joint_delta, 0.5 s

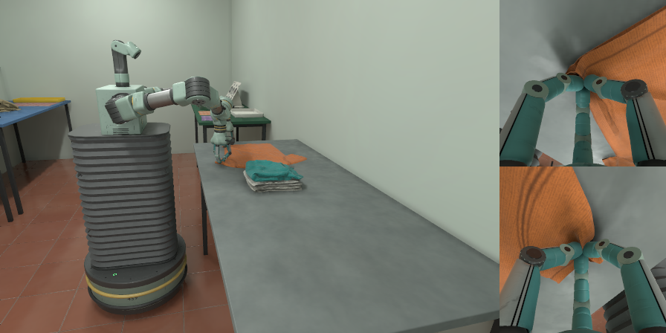R joints 109 30 -124 108 -101 74 48, 472 -151 16, 0 0 -100, -100 -3 0, 1, tips 0 -9 143, 7 4 143, -7 2 143. L joints 99 28 -110 91 -108 88 36, 538 146 15, 0 0 -100, 100 2 0, 2, tips 0 10 144, 7 -4 143, -7 -4 143. Torso joints 259. Base. Camera 307 -1566 473, 21 92 -32, 98 -21 2

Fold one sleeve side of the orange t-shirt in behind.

R514506504516504508503513t500518489i477487482m523489482 L510505502517501507508512t500481488i478512483m523513483 B500500500
